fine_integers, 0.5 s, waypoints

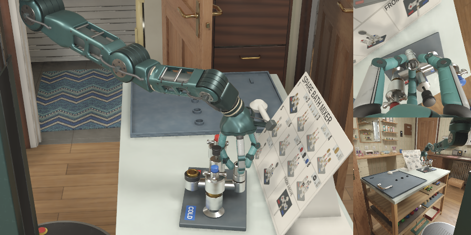R 634 -367 114, 7 -19 -98, -86 -51 4, 30, tips 0 -23 152, 20 12 152, -20 12 152. Base. Camera 468 -1632 956, 0 88 -48, 100 -1 -1
63446,-36730,11391,26058,-14814,2378,2999,0,-2293,15247,2040,1178,15239,-2026,1170,15232,0,0,0

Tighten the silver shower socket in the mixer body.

63432,-36707,11408,22273,-20551,2848,1080,0,-931,14678,333,216,14396,-356,229,14398,-6,0,4
